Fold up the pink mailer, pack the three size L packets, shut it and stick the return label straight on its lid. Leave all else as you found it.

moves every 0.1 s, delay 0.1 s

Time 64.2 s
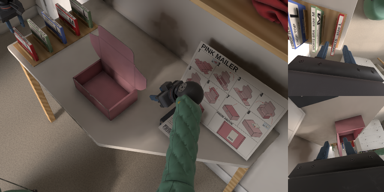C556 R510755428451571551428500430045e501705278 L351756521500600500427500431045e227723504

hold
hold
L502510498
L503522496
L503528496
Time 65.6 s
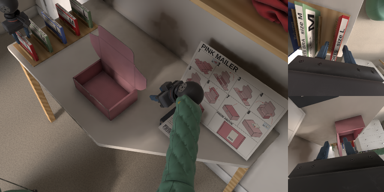C556 R510755428451571551428500430045e501705278 L352773520500600500427500431045e227726504

hold
L499498499
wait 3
L500498498500500500460
L500498498500500500460
L500498499501500500460
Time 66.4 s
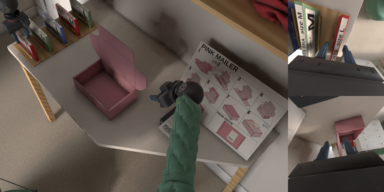C556 R510755428451571551428500430045e501705278 L352773520500600500427500431045e227726504

L500498499501500500465
L500498499500500500500
hold
L500490499
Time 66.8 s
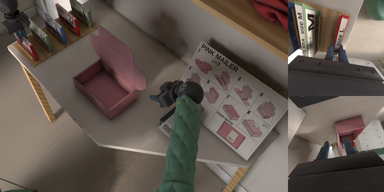C556 R510755428451571551428500430045e501705278 L352773520500600500427500431015e227726504

L500475498
L503461494
L508453489
L514452485e522477508
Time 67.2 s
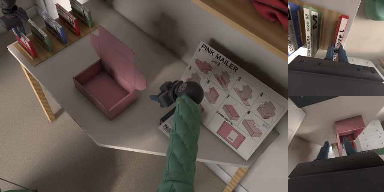C556 R510755428451571551428500430045e501705278 L353762519500600500427500431015e229723505

L519452482e525471508
L526459484501500499500
L537468489503500497500
L545482497504500496500
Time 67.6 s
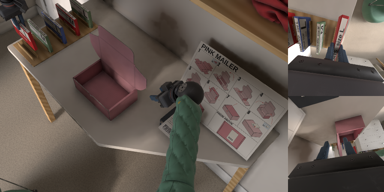C556 R510755428451571551428500430045e501705278 L363743513501600501427502431015e240711508

L550492502504500495500
L553497504505500495500e546479510
L553499504505499494500e545480508
L552499497506499493500
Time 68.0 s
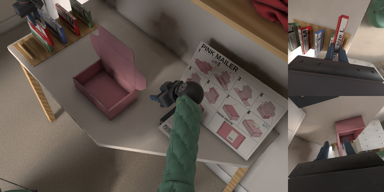C556 R510755428451571551428500430045e501705278 L385741514507599507428510431015e258702512

L548502486507500492500
L543505475508500492500e537489504
L536507466508500492500e533491503
L533507460508500491500e532491502
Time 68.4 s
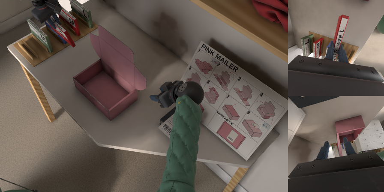C556 R510755428451571551428500430045e501705278 L403742509516597516430523432015e268698513

L531508458508500491500e534491501
L531508458507500492500e537489500
L531508459507500492500
L531507459507500492500
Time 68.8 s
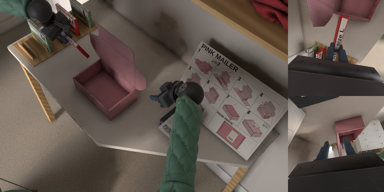C556 R510755428451571551428500430045e501705278 L419747490529592528434540436015e285692514

L531507459507500492500e547491497
L531505460507500492500e549489494
L531505459507500492500e551491493
L532505459507500493500e554492491
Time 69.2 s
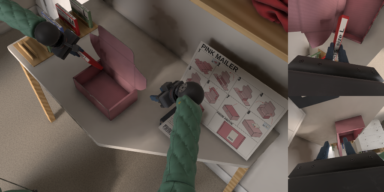C556 R510755428451571551428500430045e501705278 L433750473539584538440554441015e304687511

L532505460507500493500e556493488
L529504463506501493500e553495486
L525502467505501494500e546497487
L517501477504500495500e534500491
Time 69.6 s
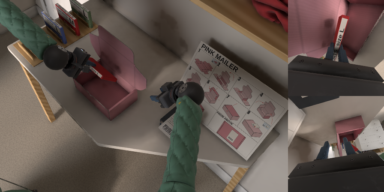C556 R510755428451571551428500430045e501705278 L447753457546576546446565447015e325683505

L507500490
hold
hold
hold
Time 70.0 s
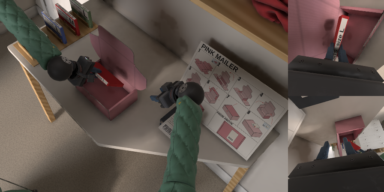C556 R510755428451571551428500430045e501704278 L451753452549573548448568449015e329683504

hold
hold
L498499501
hold
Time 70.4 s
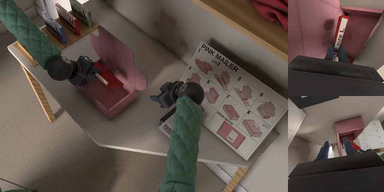C556 R510755428451571551428500430045e501704278 L451753452549573548448568449015e329683504

hold
hold
hold
L501511502
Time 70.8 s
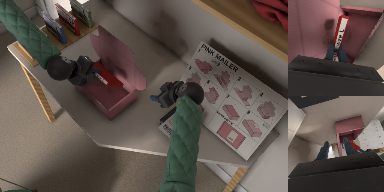C556 R510755428451571551428500430045e501704278 L450753453549573548448568449015e329683504

L504525505501500499500
L506535508502500498500e515522504
L507538508e516523504
L506534507501500499500e515523504
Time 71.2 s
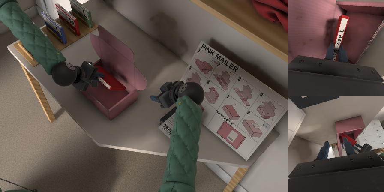C556 R510755428451571551428500430045e501705278 L453767456550572549449570450015e334690506

L504527505501500499500e512521504
L503519504e509517503
L502513504e508513501
L501506502e505508501
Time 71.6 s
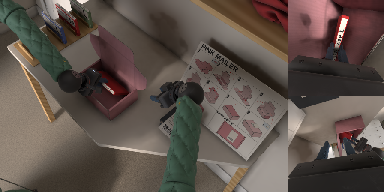C556 R510755428451571551428500430045e501704278 L456777458550571550449571451015e337696507

Le505506500
L499499500
hold
hold
L498498500
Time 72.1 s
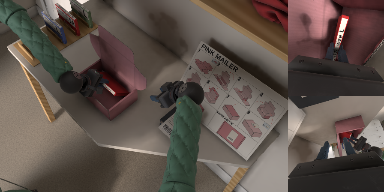C556 R510755428451571551428500430045e501704278 L456778458550571550449571451015e337697507

hold
L497498500
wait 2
L499498500
hold
L502496503498500501540
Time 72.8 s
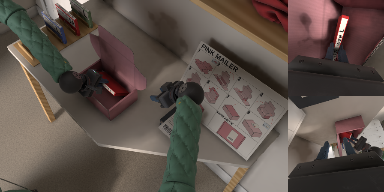C556 R510755428451571551428500430045e501704278 L455778458550571550449571451015e337697507

L507491508496500504540
L506493507493500507540
L501501502490500510540e502502500
L495510497488500513534
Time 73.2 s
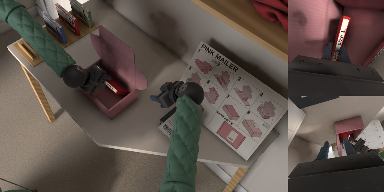C556 R510755428451571551428500430045e501704278 L458776460544578544444562445046e336696507

L493515494487500513500
L493518494487500513500
L494519495488500512500e509516502
L495519496489500510500e510516501
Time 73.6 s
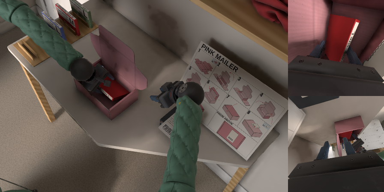C556 R510755428451571551428500430045e501704278 L456783458530591530435542436070e337699508

L495518497492500508500
L494513496493500507500
L492502493493500507500
L491487494494500506500
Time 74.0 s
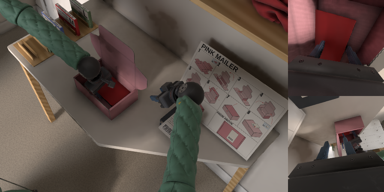C556 R510755428451571551428500430045e501704278 L453791456516598515430522432070e339705509

L493471498494500505500
L492460504494500505500e492490500
L485454512494501504500e482489503
L478456519494501502500e472493507
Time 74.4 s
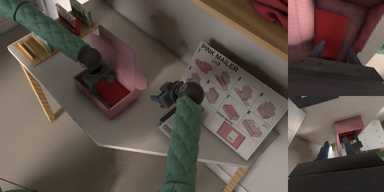C556 R510755428451571551428500430045e501704278 L450778456508599507429510430070e333700510

L471461526494500502500e464497510
L467470532496500502500e462501510
L465478537498500501500e460504510
L464485540499500501500e460506509
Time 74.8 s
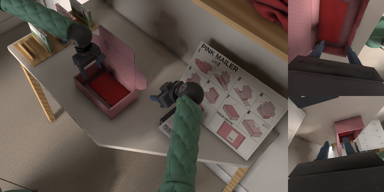C556 R510755428451571551428500430045e501704278 L438763468506600500428504430070e314698514

L463489540e461509508
L463492540500500501500e462509506
L463493541
L464492542501500501500
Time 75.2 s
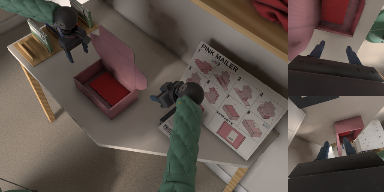C556 R510755428451571551428500430045e501705278 L422759485505600499428503430070e294701517

L464492542501500502500e467509502
L463492542e466509501
L463492542500501501500e468510500
L466493542500501501500e473509499
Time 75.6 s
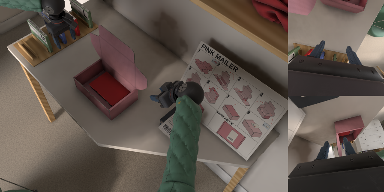C556 R510755428451571551428500430045e501704278 L406756504503600499428502431070e276705517

L469494544e477509499
L472496546501500501500e482509499
L474498547501500502500e486507499
L476499549e491508500
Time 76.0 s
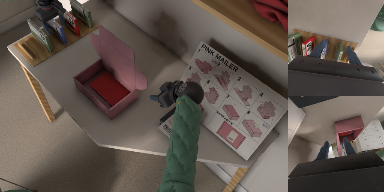C556 R510755428451571551428500430045e501705278 L395755521502600499427501431070e267708516

L478499549501500501500e495508501
L479501546501500501500e498506501
L482500541e501504501
L487499530e503502501
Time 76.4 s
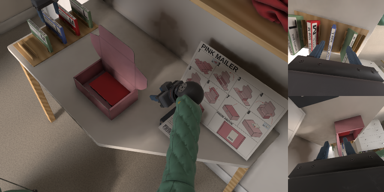C556 R510755428451571551428500430045e501705278 L384756544500600499427500431070e260712515

L494498513
hold
hold
hold
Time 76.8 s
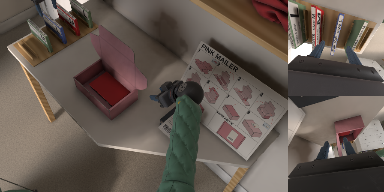C556 R510755428451571551428500430045e501705278 L381756550500600500427500431070e259712515

hold
hold
L501498497
L502498497
hold
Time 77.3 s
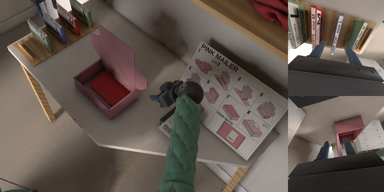C556 R510755428451571551428500430045e501705278 L382756550500600500427500431070e260712515

L500498498
hold
L500499498500500500475
L501507498
L502518498
L501526499
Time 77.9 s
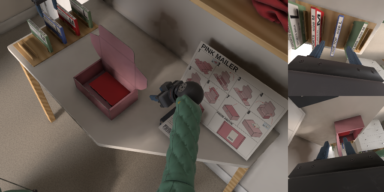C556 R510755428451571551428500430045e501705278 L382758549500600500427500431055e260713515

L501527499
L500524499
L500522499e506504502
L500514499
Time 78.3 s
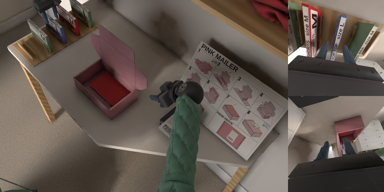C556 R510755428451571551428500430045e501705278 L383769549500600500427500431045e260716516

L500504498
hold
hold
L500498499500500500460
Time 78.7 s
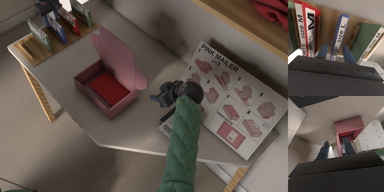C556 R510755428451571551428500430045e501705278 L383773549500600500427500431045e260717516

L500498499500500500460
L500498499501500500460
L499498499501500500460
hold
hold
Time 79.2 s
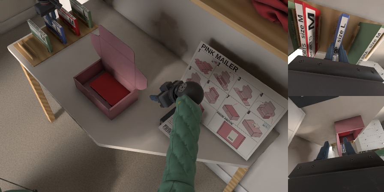C556 R510755428451571551428500430045e501705278 L383773550500600500427500431015e260717516

L500497498
L500487498
L501471498
L505457494
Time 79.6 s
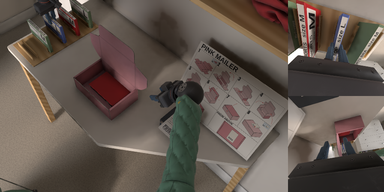C556 R510755428451571551428500430045e501705278 L383770549500600500427500431015e260716516

L510451488e519482501
L515451482e522480501
L518453477e522479500
L517462470502500498500
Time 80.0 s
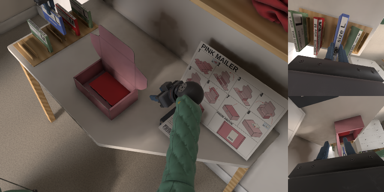C556 R510755428451571551428500430045e501705278 L389748543500600500427501431015e265708515

L518471461504500496500
L516484454505500494500
L516493450506500493500e507495500
L517500451507499493500e509494500
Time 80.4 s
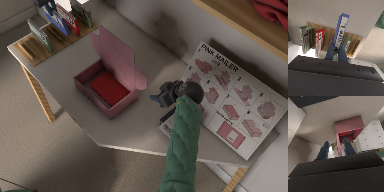C556 R510755428451571551428500430045e501705278 L395741527507600507428510432015e266705515

L522502451507499492500e514494501
L526504455507500492500e520495502
L529507456507500492500e526495503
L531508457507500492500e530494503
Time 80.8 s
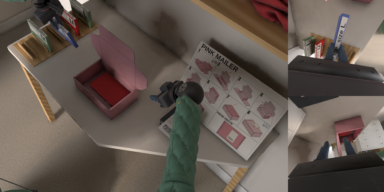C556 R510755428451571551428500430045e501705278 L407743505519596519431527433015e272701515

L531507459507500492500e533492502
L531508459507500491500e537491500
L531508458508500491500
L531507458508500492500
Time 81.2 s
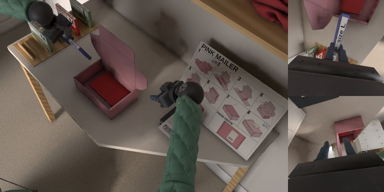C556 R510755428451571551428500430045e501705278 L421747488531590530435543437015e286697515

L531506459507500492500e547492497
L533506459507500492500e550491495
L533505459507500492500e553492493
L533505459507500493500e556493491
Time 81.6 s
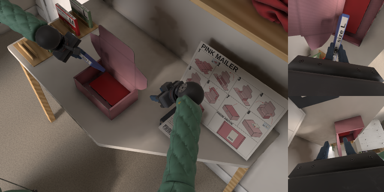C556 R510755428451571551428500430045e501705278 L435751471540583540441556442015e305692513

L532504458507501493500e557493488
L529504462506501493500e552496487
L526503467505500494500e547498487
L516501479503500496500e532501491
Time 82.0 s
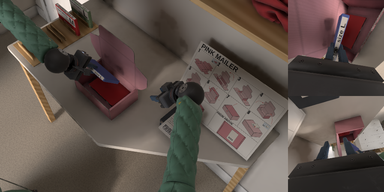C556 R510755428451571551428500430045e501705278 L448753456547575546446566447015e322689509

hold
hold
hold
hold
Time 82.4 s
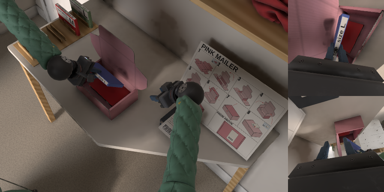C556 R510755428451571551428500430045e501704278 L450753452549573547448568449015e329688507

hold
L499499500
L498499501
hold
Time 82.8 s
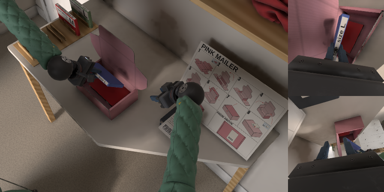C556 R510755428451571551428500430045e501705278 L451753452549574547447568449015e329688507

hold
hold
L502509503501500499500
L505521506
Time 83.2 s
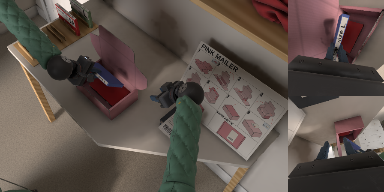C556 R510755428451571551428500430045e501704278 L451755453549573548448568449015e330689507

L508530509502500498500
L508532510e513520503
L506528508501500499500
L505521506501500499500
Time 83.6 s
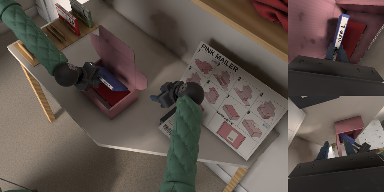C556 R510755428451571551428500430045e501704278 L455768457550571549449570450015e334696508

L503516504
L502512503
L501506502
hold
